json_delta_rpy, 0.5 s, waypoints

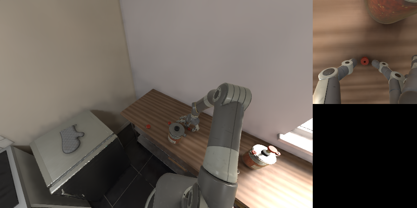R 622 -41 35, 0 0 -100, 53 85 0, 42, tips 0 -34 176, 30 125 157, 0 31 179, -30 124 157. Base. Camera 21 171 882, 71 13 -69, 18 -98 0

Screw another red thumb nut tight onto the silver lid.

{"arm": {"position": {"x": 0.4, "y": 0.3, "z": -9.7}, "grip": 0.05, "thumb": {"thumb_x": 0.0, "thumb_y": 12.5, "thumb_z": -0.8}, "index": {"index_x": 0.0, "index_y": -1.0, "index_z": 1.0}, "middle": {"middle_x": 0.0, "middle_y": -13.7, "middle_z": -0.9}, "ring": {"ring_x": 0.0, "ring_y": -0.5, "ring_z": 0.4}}}
